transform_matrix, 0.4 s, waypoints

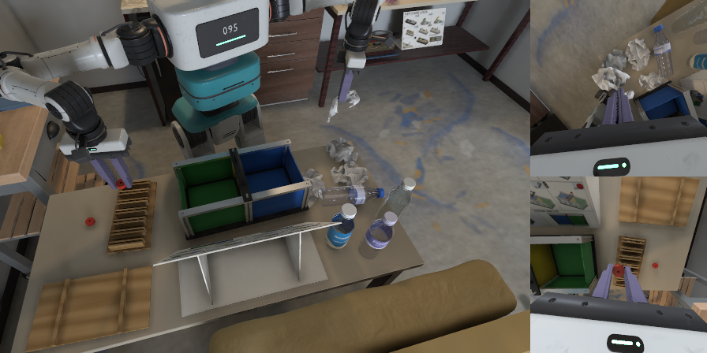R 306 -446 1007, -1 0 -100, -47 -88 0, 27. L 398 251 1038, 0 -1 -100, 76 -65 0, 2. Base. Camera 892 -409 1616, -50 36 -79, 58 82 1
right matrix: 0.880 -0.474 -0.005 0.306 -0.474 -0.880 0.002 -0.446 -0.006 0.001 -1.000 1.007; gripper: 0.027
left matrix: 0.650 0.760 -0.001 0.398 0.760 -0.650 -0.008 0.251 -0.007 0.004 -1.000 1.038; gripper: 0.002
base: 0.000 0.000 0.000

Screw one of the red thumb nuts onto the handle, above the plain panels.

right matrix: 0.999 -0.048 0.001 0.372 -0.048 -0.999 0.000 -0.334 0.001 0.000 -1.000 1.008; gripper: 0.000
left matrix: 0.650 0.760 -0.002 0.398 0.760 -0.650 -0.008 0.251 -0.008 0.004 -1.000 1.038; gripper: 0.000
